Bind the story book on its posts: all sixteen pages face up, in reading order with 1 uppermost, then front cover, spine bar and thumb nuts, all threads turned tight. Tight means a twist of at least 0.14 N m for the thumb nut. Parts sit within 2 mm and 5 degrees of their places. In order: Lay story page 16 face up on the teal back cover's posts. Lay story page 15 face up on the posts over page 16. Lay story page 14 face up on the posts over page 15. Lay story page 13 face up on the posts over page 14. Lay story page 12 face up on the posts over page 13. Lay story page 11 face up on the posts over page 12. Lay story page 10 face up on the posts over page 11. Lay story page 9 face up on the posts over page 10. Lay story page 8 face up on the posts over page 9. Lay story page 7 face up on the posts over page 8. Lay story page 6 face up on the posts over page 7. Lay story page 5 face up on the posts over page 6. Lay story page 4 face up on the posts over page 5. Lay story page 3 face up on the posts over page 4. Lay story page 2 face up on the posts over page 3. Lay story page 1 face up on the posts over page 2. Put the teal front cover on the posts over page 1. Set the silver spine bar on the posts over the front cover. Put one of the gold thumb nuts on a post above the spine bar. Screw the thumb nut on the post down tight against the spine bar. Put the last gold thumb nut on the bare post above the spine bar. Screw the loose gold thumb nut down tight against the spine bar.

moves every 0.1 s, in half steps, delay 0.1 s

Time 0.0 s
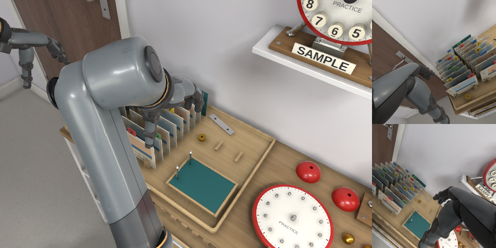C549 R494602341500600501549499587096t517487622i529606624m506607625r482607621e491625264 L412618394501600500450501413096t517513622i529394623m506393625r482393621e364642338

hold
B500500498
B499500491
B497500482
B496500472
L502498496 B495500464
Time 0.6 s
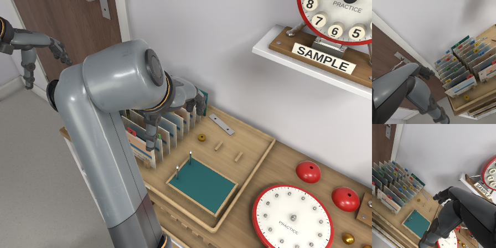C549 R495602337500600501552499585096t517487622i529606623m506607625r482607621e490625258 L416618393501600500448501415096t517513622i529394623m506393625r482393621e367642337

R502500496 B493500456
B492500449
B491500443
B491501437
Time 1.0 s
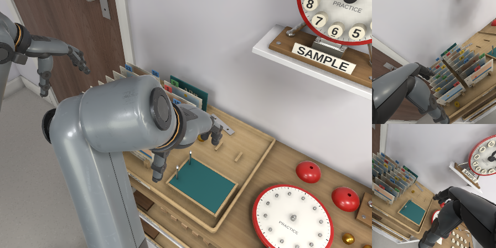C549 R502602317500600501563499577096t517487622i529606623m506607625r482607621e485625238 L431618384501600500436501423096t517513622i529394623m506393625r482393621e375642335

L501500498 B490501431
B489501427
R499500497 B488501424
B488501421
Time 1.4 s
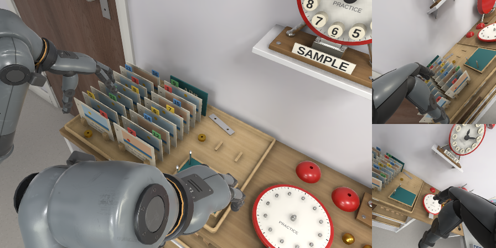C549 R506602290500600501576499565096t517487622i529606623m506607625r482607621e476625219 L448618369501600500423501436096t517513622i529394623m506393625r482393621e383642332

R498498499 B488501419
B488501418
B487501418
B487501419
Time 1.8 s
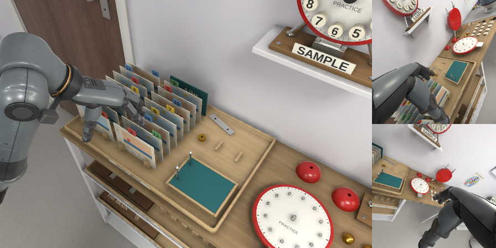C549 R502602250500600501591499541096t517487622i529606623m506607625r482607621e451625186 L468618341501600500409501459096t517513622i529394623m506393625r482393621e397642323

B488501421
B489501424
B489501429
B490501434
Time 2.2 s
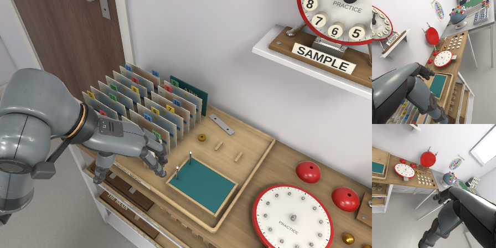C549 R490602217501600501598499518096t517487622i529606623m506607625r482607621e426625168 L478618314501600500402501482096t517513622i529394623m506393625r482393621e405642313

B491501440
B492501445
R500500502 L500500502 B493501452
B494501460
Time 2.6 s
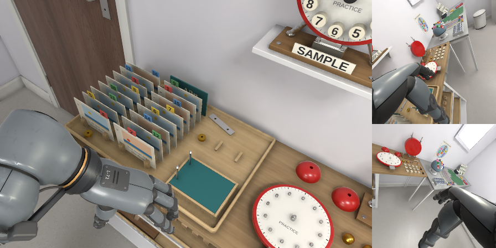C549 R477602197501600501600499502096t517487622i529606623m506607625r482607621e409625160 L482618294501600500400501498096t517513622i529394623m506393625r482393621e408642307

B495501468
L500500502 B496501476
R501500504 B498500484
R503500503 L501500504
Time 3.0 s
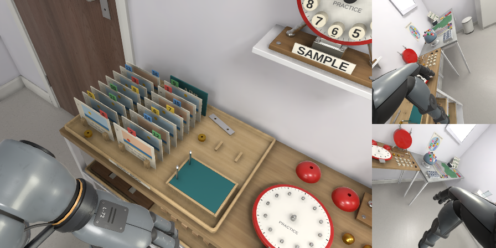C549 R467602184501600501600499491096t517487622i529606623m506607625r482607621e395625155 L482617281501600500400501509096t517513622i529394623m506393625r482393621e411642301

B506500499
B519500500
B535500500
B547500498
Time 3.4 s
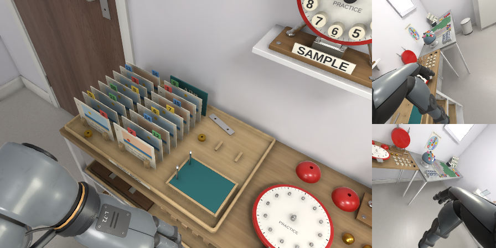C549 R469601184501600501600499491096t517487622i529606624m506607625r482607621e399625155 L485617281501600499400501510096t517513622i529394623m506393625r482393621e414642301

B553500498
B555500498
B550500498
B540500498
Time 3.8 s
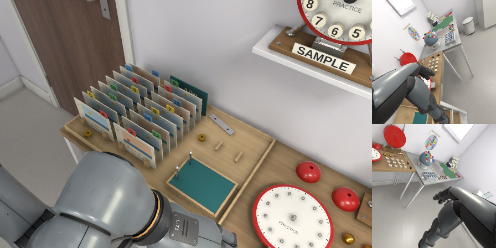C549 R493602182501600501600499491096t517487622i529606623m506607625r482607621e421625153 L508618278500600500400501509096t517513622i529394623m506393625r482393621e436642299

B527500499
L492496500 B513500500
B502500505
B499500514
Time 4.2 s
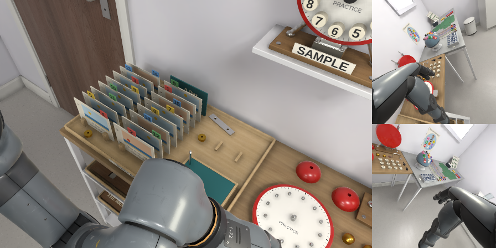C549 R506602181500600501600500491096t517487622i529606623m506607625r482607621e433625151 L522618277500600500400500510096t517513622i529394623m506393625r482393621e449642298

B499500527
R505500503 L503502503 B500500538
R507502505 B500500546
B500500553
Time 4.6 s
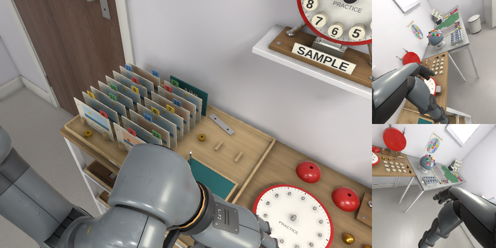C549 R509602188501600501600499497096t517487622i529606623m506607625r482607621e440625154 L519617285501600500400501504096t517513622i529394623m506393625r482393621e446642301

B500500560
L496498502 B500500566
R500500502 B500500570
B500500575
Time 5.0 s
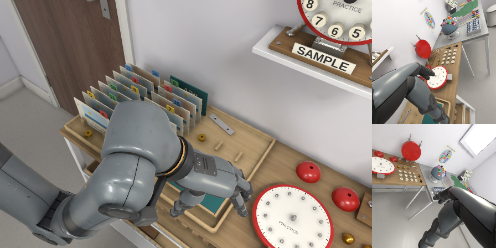C549 R520602209501600501599499515096t517487622i529606623m506607625r482607621e458625164 L512617306501600500401501486096t517513622i529394623m506393625r482393621e438642309

B500500579
B500500580
B500500580
B499500579
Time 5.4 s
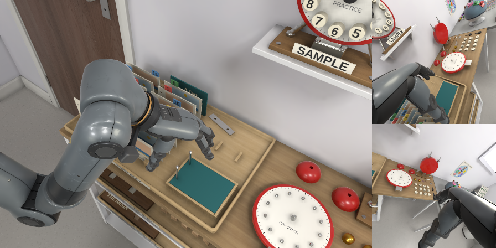C549 R528602240500600501593499537096t517487622i529606623m506607625r482607621e478625181 L498618333501600500407501463096t517513622i529394623m506393625r482393621e425642318

B499500577
B500500573
B500500568
B500500561
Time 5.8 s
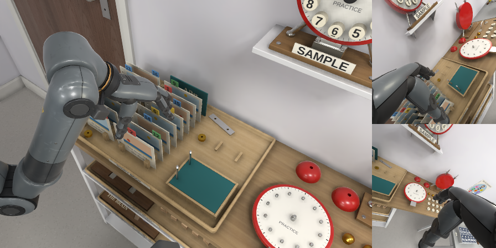C549 R529602271500600501581499558096t517487622i529606623m506607625r482607621e494625202 L477618354501600500418501442096t517513622i529394623m506393625r482393621e410642323

B500500554
B500500545
L501500498 B500500537
B500500527
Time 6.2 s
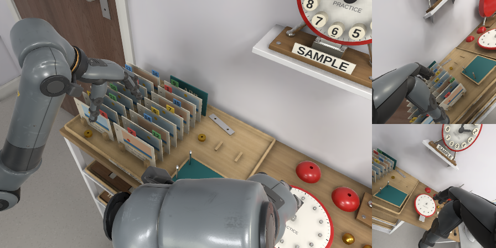C549 R524602296500600501570499572096t517487622i529606623m506607625r482607621e503625222 L458618368501600500430501429096t517513622i529394623m506393625r482393621e397642324

R501500498 B500500517
R501500496 L504498498 B500500507
L503498497
hold
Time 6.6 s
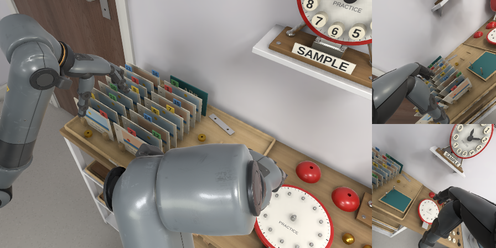C549 R522602301500600501566499575096t517487622i529606623m506607625r482607621e504625226 L454617370501600500433501425096t517513622i529394623m506393625r482393621e395642324

hold
hold
E501500
E515501
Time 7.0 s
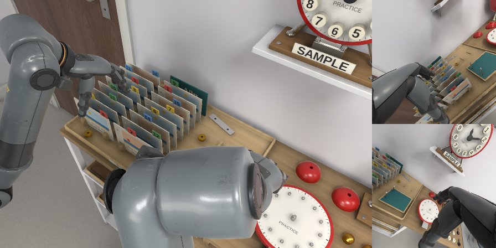C549 R522602301500600501566499575096t517487622i529606623m506607625r482607621e504625225 L454617370501600500433501426096t517513622i529394623m506393625r482393621e395642324

E538501
E556502
E556502
E538501
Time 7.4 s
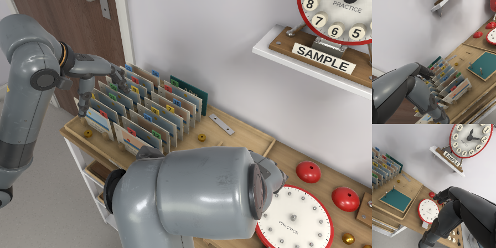C549 R522602301500600501566499575096t517487622i529606623m506607625r482607621e504625225 L454617370501600500433501426096t517513622i529394623m506393625r482393621e395642324

hold
hold
hold
hold
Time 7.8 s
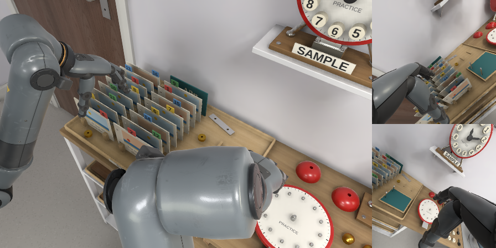C549 R522602301500600501566499575096t517487622i529606623m506607625r482607621e504625225 L454617370501600500433501426096t517513622i529394623m506393625r482393621e395642324

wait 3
Lr500504501
Lr502523500
Lr505557482
Lr505560457
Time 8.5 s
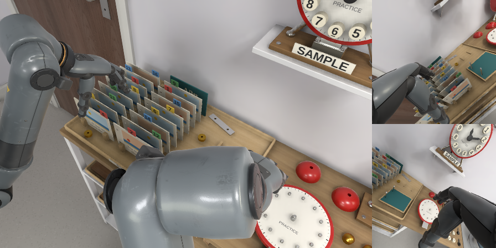C549 R522602301500600501566499575096t517487622i529606623m506607625r482607621e504625225 L454617370501600500433501426096t517513622i529394623m506393625r483408622e395642324

Lr503540451
hold
Lr500502487
Lr500501494
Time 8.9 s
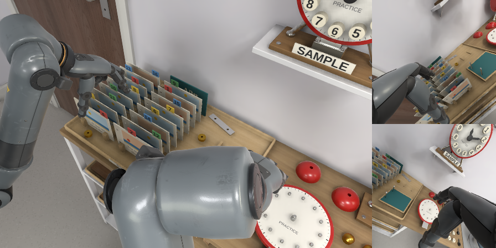C549 R522602301500600501566499575096t517487622i529606623m506607625r482607621e504625225 L454617370501600500433501426096t517513622i529394623m506393625r487460573e395642324

Lr500500495
Rr500497501
Rr502477499 Lr500499498
Rr505443481
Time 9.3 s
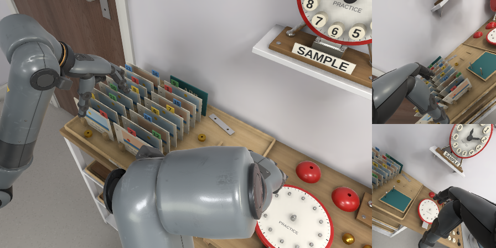C549 R522602301500600501566499575096t517487622i529606623m506607625r482605622e504625225 L454617370501600500433501426096t517513622i529394623m506393625r487460567e395642324

Rr505440456
Rr503460450
hold
Rr500498487
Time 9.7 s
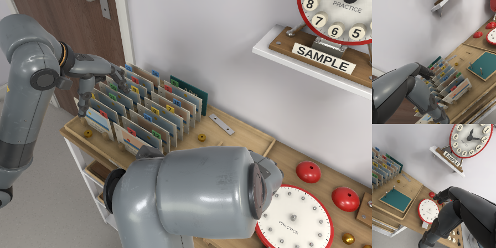C549 R522602301500600501566499575096t517487622i529606623m506607625r487540576e504625225 L454617370501600500433501426096t517513622i529394623m506393625r487460567e395642324

Rr500500494
R500502503501500502500t500504501i500497501m500496500 L502502506t500496501i500503501m500504500
R501506512503502508500t500509502i499491501m500491500e500500500 L508506524t500491502i499509501m500509500e489498523
R501512522506504515500t500511501i499489501m500488500e502498499 L514510544502498499500t500489501i499511501m500512500e478496548
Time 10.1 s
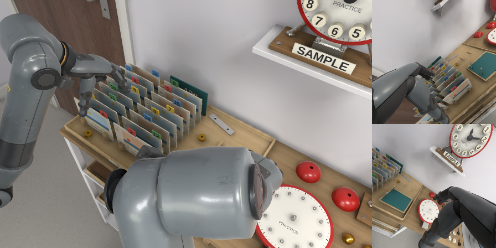C549 R522602302497600502567500574095t517491623i529602625m506603625r487540567e504625226 L455618372501600500433501426095t517509623i529398625m506397625r487460567e394642327

R502518530510504520500t500512501i499488500m500488500e501498494 L521516564503496498500t500488501i499512500m500512500e468492568
R502524538510506525500t500512500i499489500m500488500e501498492 L527520579503496498500t500488500i499511500m500512500e459484579
R502526540513508528500t500512500i499488500m500488500e501498494 L530520589503496498500t500488500i499512500m500512500e456476583
R502528543515508531500t500512500i499488500m500488500e499502496 L530522597504494495500t500488500i499512500m500512500e470474568
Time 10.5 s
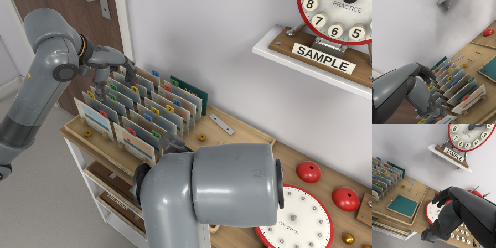C549 R522606309482598509569506572068t517504624i527589625m506590625r487540567e504624225 L460621386501600502435502424069t517496624i527411625m506410625r487460567e389640339

R503530545515508534500t500512500i499489500m500488500e496506501 L531524598504494495500t500488500i499511500m500512500e491476546
R504530544513508532500t500511500i499488500m500488500e488514511 L533524597505496496500t500489500i499512500m500512500
R504530544515508531500t500509500i499488500m500488500 L533524597505496496500t500491500i499512500m500512500
R501530546515508531500t500509500i499488500m500488500 L533526597505494496500t500491500i499512500m500512500
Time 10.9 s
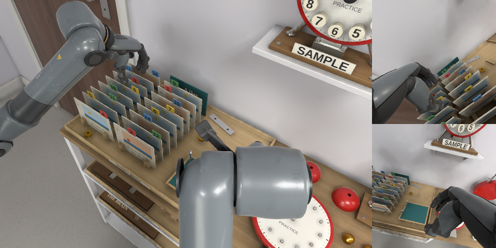C549 R522612319460589521570516569040t517518624i526574625m506575625r487540567e503625226 L467626407503600504438505422040t517482624i526426625m506425625r487460567e386634350

R500530544515508531500t500509500i499494500m500495500 L532532593505494496500t500491500m500511500
R502530543515510531500t500505500i500496500m500495500 L530538587505496496500t500490500i499506500m500505500
R503532545513510532500t500505499i500495499m500496499r500500499 L525540573505498496500t500499500i500502500
R501532546513508532500t500499500i500499500m500499500r500501500 L518536556505498496500t501491497i499508498m500505498r500500499
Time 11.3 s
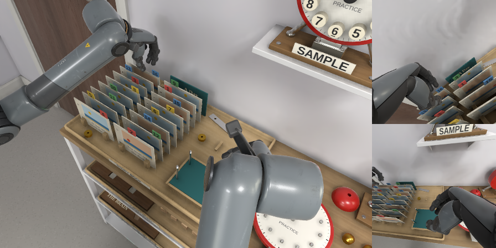C549 R522619331439571534569527567021t517527624i525564625m506565625r487540567e497632233 L475635429505600507441508419019t517472624i525437625m506436625r487460567e392626358

R500530544515508531500t500501500i500499500m500499500 L514530539t500497500i500502500m500502500r500501500
R500530544515510531500t501511497i500495498m500495498r500500499 L509520526t500493498i500504499m500503499r500500499
R500532544515510531500t500503500i500501500m500499500r500499500 L503512510502498499500t499504501i500498501m500499501r500500501
R500532544515508531500m500501500 L501504502t500501500i500499500m500501500
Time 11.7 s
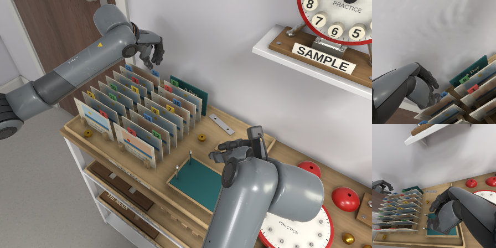C549 R522625340428553544566536566012t518532622i525561624m506562624r487540566e493635237 L477639435506600508442510419010t517467623i525441624m506439624r487460566e393624359

R499530543513508532500m500503501r500500501 Lt501492498i500504499m500504499r500500499
R500528542514508529500 Lt500499501i500499500m500499500r500499500
R501526536512508526500 L500500500r500500501
R499520530510506520500 Lm500497501r500500501
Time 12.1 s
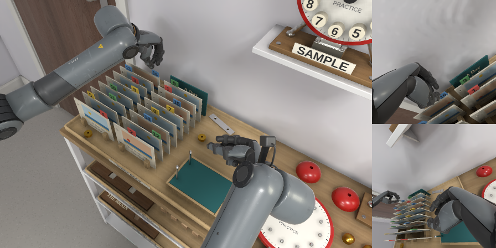C549 R522631350420530552560544567017t517530624i525564625m506564624r487540567e487639243 L477640435506599508443510419008t517465623i525441624m506440624r487459566e393624358

R499514523508504514500
R498510514504504509500
R499506506
hold
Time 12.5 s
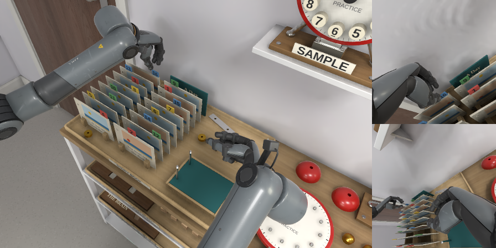C549 R521633354419519556558547567018t517530624i525564625m506564624r487540567e485640247 L477640435506599508443510419013t517468624i525439625m506438625r487460567e393624359

R500500500500500500500
hold
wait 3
L501510502
L502522503
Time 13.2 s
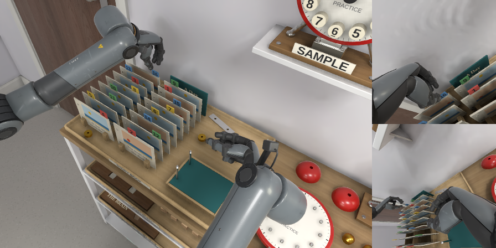C549 R521634354419519556558547567018t517530624i525564625m506564624r487540567e485640247 L477640435506599508443510419013t517468624i525439625m506438625r487460567e393624359

L505526504
L505526504
L502528503
L500530500t500495500i500502500m500503500
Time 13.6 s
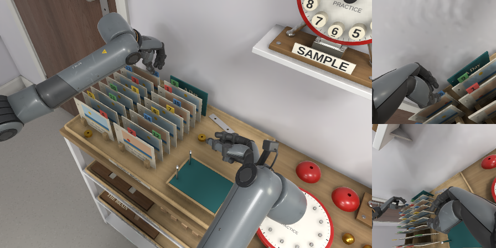C549 R521634354419519556558547567018t517530624i525564625m506564624r487540567e485640247 L478645436506599508443510419013t517468624i525439625m506438625r487460567e394625358

L499520498t500493500i500505500m500505500
L499510498m500505500
L500504500t500494500i500505500m500505500
Lt500495500i500505500m500505500
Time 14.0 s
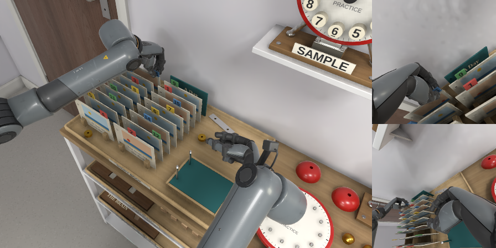C549 R521634354419519556558547567018t517530624i525564625m506564624r487540567e485640247 L478650436506599508443510419002t517461624i524443625m506443625r487460567e393626357

Lt500499500i500505500m500506500
Lt501487495i500505498m500505497r500500498
Lt503475489i499510495m500510494r500500497
Lt505465481i499514492m500513490
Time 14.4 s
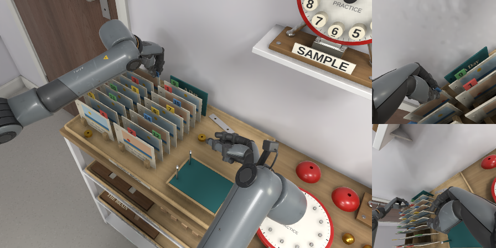C549 R521634354419519556558547567018t517530624i525564625m506564624r487540567e485640247 L478649436506599508443510419000t516460624i524446625m506446625r487460566e393626357

Lt505468483m500514491r500500497
Li499517492m500516491r500500497
Lr500500497
Lr500500497
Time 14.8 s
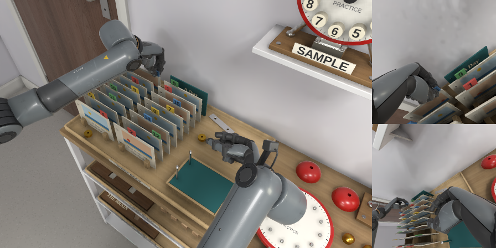C549 R521634354419519556558547567018t517530624i525564625m506564624r487540567e485640247 L478650436506599508443510419000t516458623i524445624m506445624r487460562e393626357

L500496500
L500478500r500500497
L500454500
L500432500
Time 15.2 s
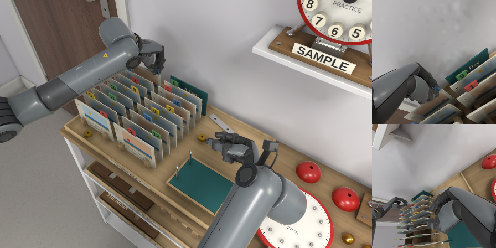C549 R521634354419519556558547567018t517530624i525564625m506564624r487540567e485640247 L478646436506599508443510419000t516458623i524445624m506445624r487460559e393625357

L500416500r500499498
L500402500
L502398496
L514408478495500504500t506470484r500498499
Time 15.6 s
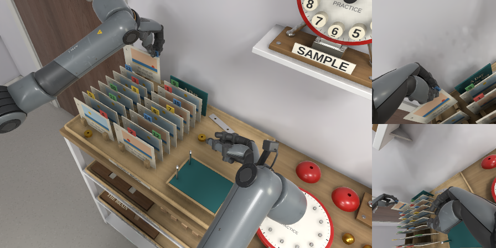C549 R521634354419519556558547567018t517530624i525564625m506564624r487540567e485640247 L478625436506599509443511419000t516458623i524445624m506445624r487459557e397618362

L526430454489500508500
L541462431484500512500
L552492415482500513500
L558504409481500514500e541476488
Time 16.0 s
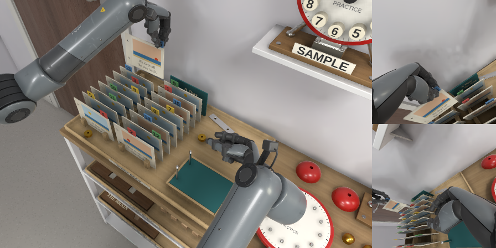C549 R521634354419519556558547567018t517530624i525564625m506564624r487540567e485640247 L484615424500600499442500418000t516458623i524445624m506445624r486457556e404613362

L556506410481500514500e534470495
L554506411481500514500e530464501
L553506410481500514500e527458503
L553506410479500515500e529452499
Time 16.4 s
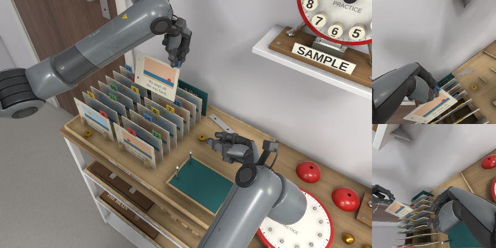C549 R521634354419519556558547567018t517530624i525564625m506564624r487540567e485640247 L496617403489598485443482420000t516458623i524445624m506445624r486457556e412607360

L554506411478500514500e536446496
L554506411479500512500e537444490
L552504415481500511500e540442484
L547504424483500510500e538446478
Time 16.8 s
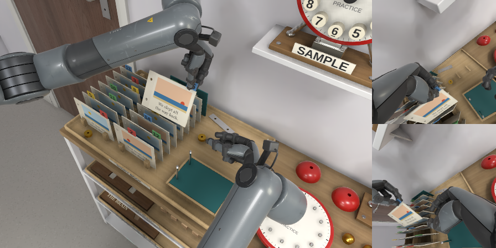C549 R522633354419519556558547567018t517530624i525564625m506564624r487540567e485640247 L508618383478593470446463424000t516458623i524445624m506445624r486457556e420595359

L538504436484500509500e534452475
L528502453489500505500e528462480
L519500469494500505500e517468483
L510500483e509480491
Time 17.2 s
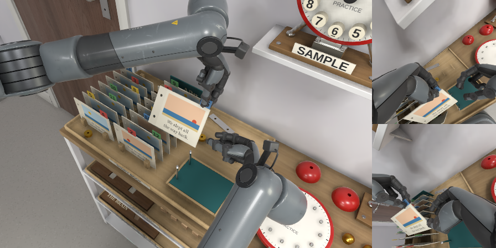C549 R522634354419519556558547567018t517530624i525564625m506564624r487540567e485640247 L515619370472588461449453428000t516458623i524445624m506445624r486457556e427584354

Le503490500
L500500500
hold
hold
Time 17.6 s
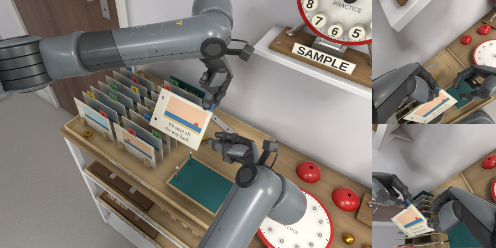C549 R521634354419519556558547567018t517530624i525564625m506564624r487540567e485640247 L516619369472588461450452428000t516458623i524445624m506445624r486457556e428581353

hold
R493496507500498500500
R486494515498496501500
R483494517498496501500
R483494517498496501500t500503500i500497500m500498500
